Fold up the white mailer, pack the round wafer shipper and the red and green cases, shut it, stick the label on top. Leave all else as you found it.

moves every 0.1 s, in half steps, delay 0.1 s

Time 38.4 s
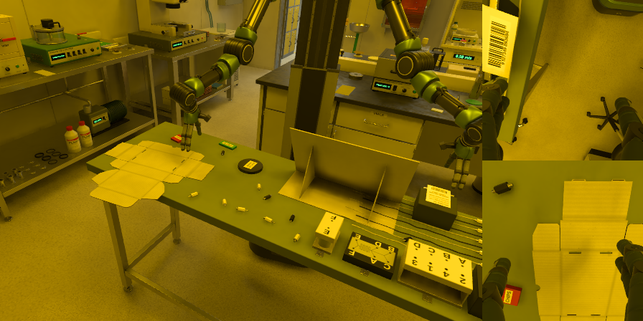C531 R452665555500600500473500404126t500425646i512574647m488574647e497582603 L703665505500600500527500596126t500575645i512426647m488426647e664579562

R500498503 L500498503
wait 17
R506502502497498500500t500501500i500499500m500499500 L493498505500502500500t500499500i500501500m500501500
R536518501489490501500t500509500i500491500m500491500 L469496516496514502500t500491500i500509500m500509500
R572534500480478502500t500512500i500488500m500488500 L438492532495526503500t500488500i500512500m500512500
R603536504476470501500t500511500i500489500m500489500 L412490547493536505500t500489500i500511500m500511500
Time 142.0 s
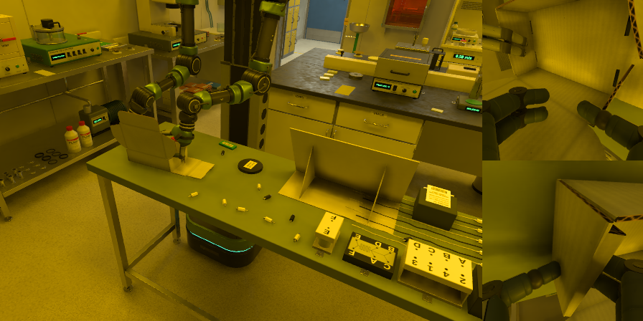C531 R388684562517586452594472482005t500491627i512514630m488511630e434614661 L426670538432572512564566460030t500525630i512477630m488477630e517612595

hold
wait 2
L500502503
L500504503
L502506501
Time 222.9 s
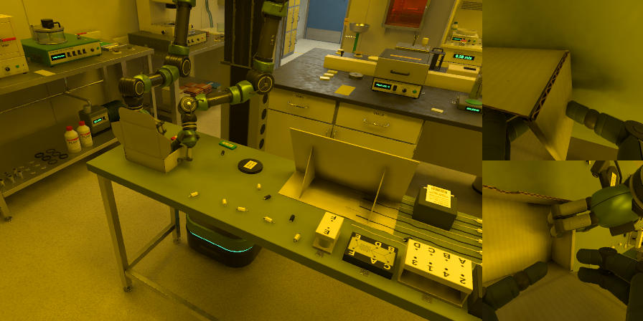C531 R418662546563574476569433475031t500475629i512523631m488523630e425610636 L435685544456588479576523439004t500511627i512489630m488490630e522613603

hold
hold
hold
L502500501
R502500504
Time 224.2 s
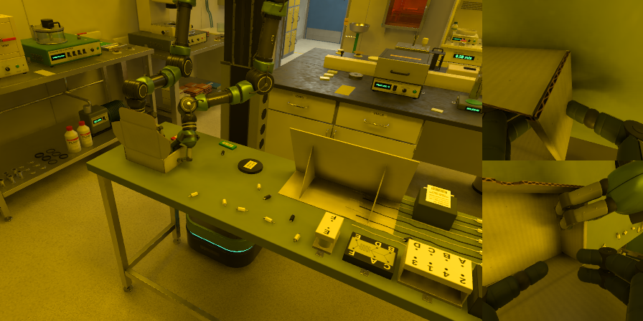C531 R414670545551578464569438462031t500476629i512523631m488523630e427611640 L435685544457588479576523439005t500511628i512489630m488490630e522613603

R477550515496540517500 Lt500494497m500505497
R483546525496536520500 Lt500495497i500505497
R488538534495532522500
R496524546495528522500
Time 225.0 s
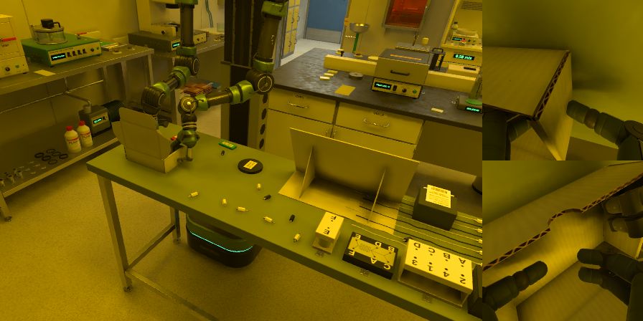C531 R410683556519584449565450442033t500475629i512524631m488524630e433614656 L435685544456587479576523439005t500512628i512489630m488490630e522613603

R502542504
R502538507
R504534511
R506530512t500496503
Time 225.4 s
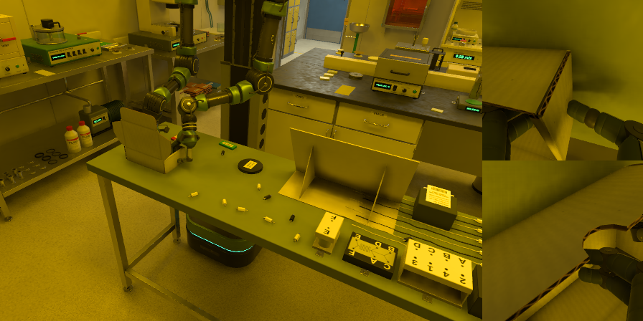C531 R409688556518584448565450443027t500480625i512524631m488524630e433614656 L435686544457588479576523439005t500512629i512489631m488490630e522613603

Rt500493505
Rt500489507 L497494500
Rt500487508 L497492500502500501500
R509520508500500497500t500485509 L497488500
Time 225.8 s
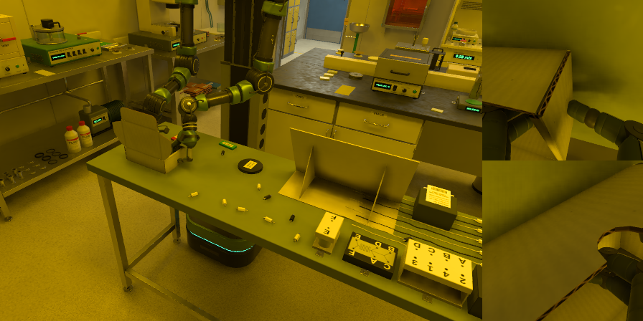C531 R409689556518584449565451443024t500483624i512524631m488524630e433614655 L435686544457588479576523439005t500512629i512489631m488490630e522613602

Rt500483510 L498486499
Rt500481510 L498486499
R509520508t500479511 L498486499t500493496m500504498
Rt500477511
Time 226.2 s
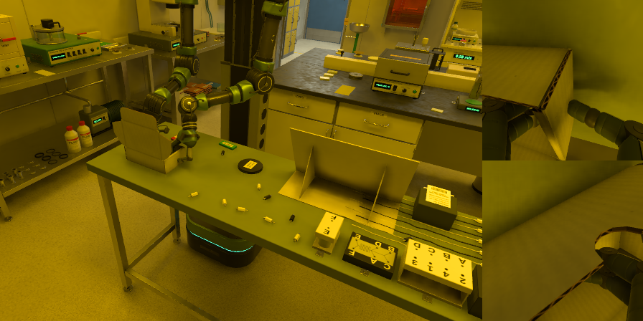C531 R409689556518584449566451443025t500482625i512524631m488524630e433614655 L435685544456588479576524439006t500513630i512489631m488490630e522613602

Rt500476511 L499490502
Rt500475510
Rt500475509
Rt500474509
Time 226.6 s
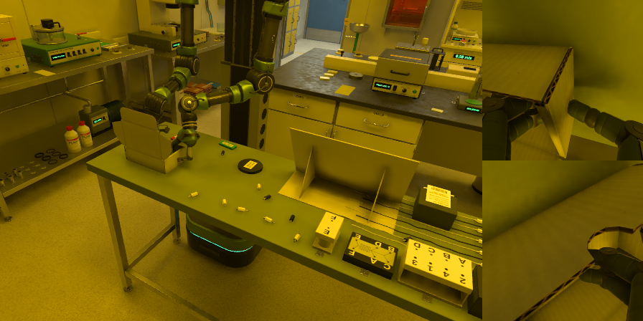C531 R409688556517584449566451442027t500480627i512524631m488524630e433614655 L435684544456587479576524439006t500513630i512489631m488490631e522613603

Rt500474508
Rt500473508
Rt500473508 L500500500
Rt500473508
Rt500473508
Rt500473508
Rt500472508 L498500499
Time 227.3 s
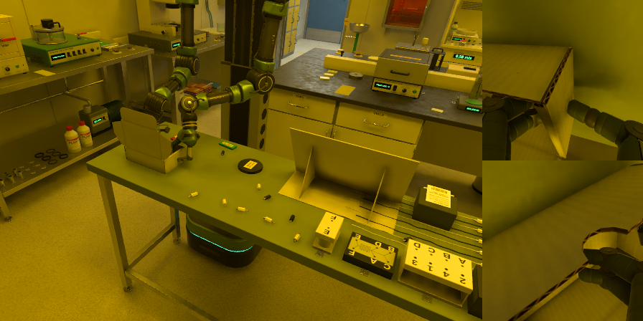C531 R410688556517584449566451443029t500478627i512524631m488524630e433614655 L435684544456587479576524439006t500512629i512489631m488490630e522613603

hold
hold
Rt500471507
hold
Rt500471507
Rt500471507
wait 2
Rt500471507 Lt500496498i500502499m500502499
Lt500499500i500501500m500501500
Lt500501500i500499500m500499500
Lt500503500i500497500m500497500
L497502500t500504499i500496499m500496499
Lt500507499i500492499m500492499
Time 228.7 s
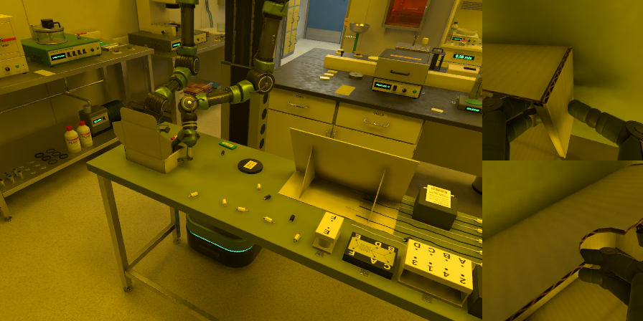C531 R410688556517584448566451443030t500477627i512524631m488524630e433614655 L435684544456587479576524439011t500515630i512486631m488487631e522613602

Lt500510500i500490500m500489500
Lt500507500i500492500m500491500
hold
Lm500498500
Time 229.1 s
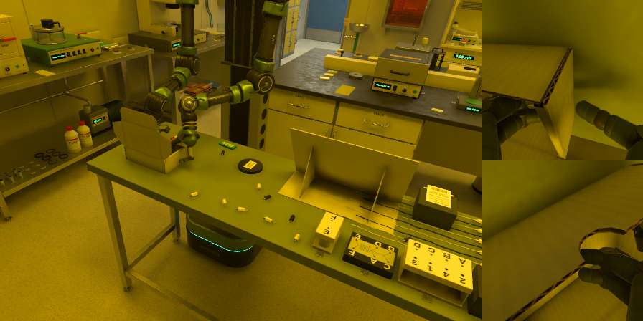C531 R410688556517584448566451443030t500477627i512524631m488524630e433614655 L435684544456587479576524439029t500524629i512477631m488477630e522613602

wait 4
L500490500
L503466503
L506446505
L508438506
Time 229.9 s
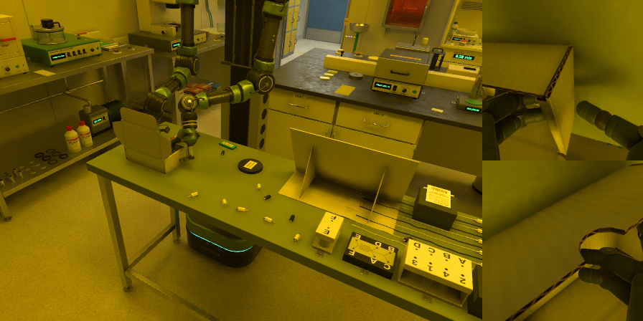C531 R410688556517584448566451443030t500477627i512524631m488524630e433614655 L435680544456587479576524439030t500524629i512477631m488477630e523613603

L506442499504496501500
L501448486514488509500
L497454475524480515500
L497456469529476518500
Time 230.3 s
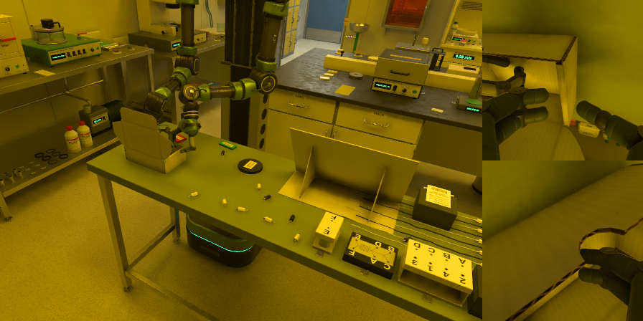C531 R410688556517584448566451443030t500477627i512524631m488524630e433614655 L437670543454587481577529444030t500524629i512477631m488477630e524614603

L499454466530474520500
L502454466530474520500
L504452467530474520500
L504452467529474518500
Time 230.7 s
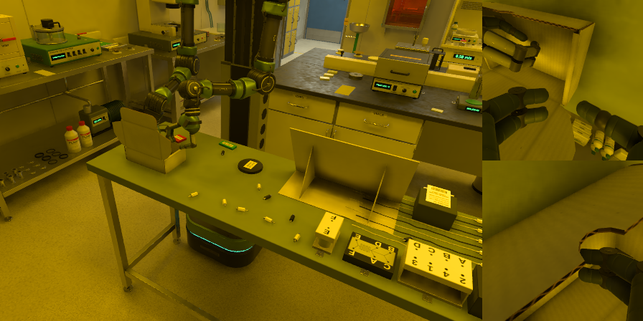C531 R410688556517584448566451443030t500477627i512524631m488524630e433614655 L437662537446584490580547464030t500524629i512477631m488477630e522613600

L504450467529474518500
Rt500472507 L504452467529474518500
L502454466530474520500
L500456469530474520500
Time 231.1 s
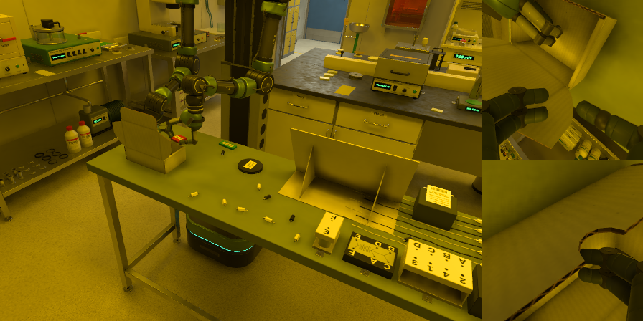C531 R410688556517584448566451443030t500477627i512524631m488524630e433614655 L438653532437578495578562487030t500524629i512477631m488477630e519612595

L497458469530474520500
L494460472529476518500
L490466474529476518500t500501500m500499500
L485470477530474520500
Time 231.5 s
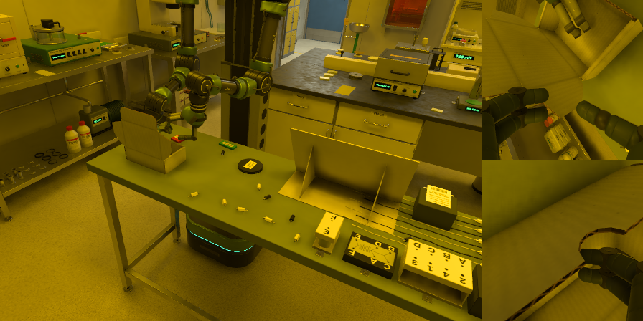C531 R410688556517584448566451443030t500477627i512524631m488524630e433614655 L437645526429570498570571511030t500524629i512477631m488477630e517611590

L480476481530474520500
L471480484530474520500
Rt500472508 L465488489530474520500
L457496493530474520500
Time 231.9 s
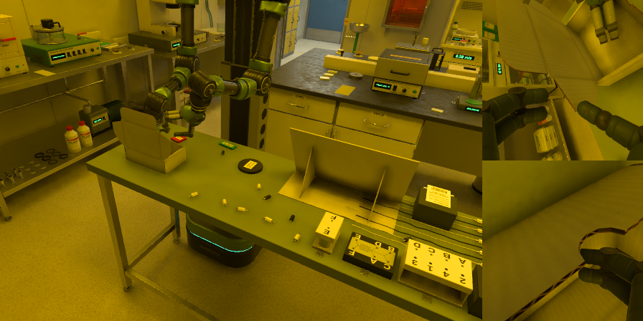C531 R410688555517584448566451443030t500477627i512524631m488524630e433614655 L434640523421561498557574535031t500525629i512477631m488476630e516610586

L449502502525478517500
L445504514511486512500
L443504526499494507500
L446502528489498507500
